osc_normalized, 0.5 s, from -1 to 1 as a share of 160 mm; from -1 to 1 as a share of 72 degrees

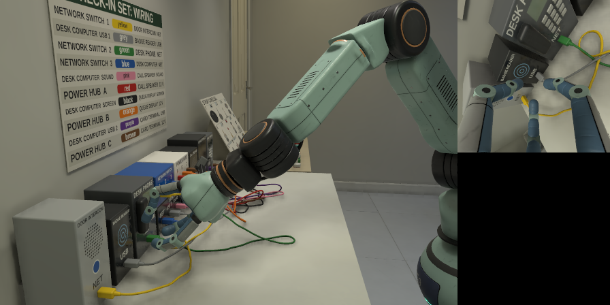R 598 317 99, 79 1 -62, -62 0 -79, 40, tips 0 -29 147, 24 13 147, -24 14 146. Base. Camera 354 903 381, 18 -96 -22, -98 -19 -1

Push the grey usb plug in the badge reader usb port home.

[-0.604, -0.119, 0.444, 0.000, 0.000, 0.000, -0.37, 0.000, -0.149, -0.003, 0.127, 0.072, -0.003, -0.120, 0.069, -0.001, 0.000, 0.000, 0.000]
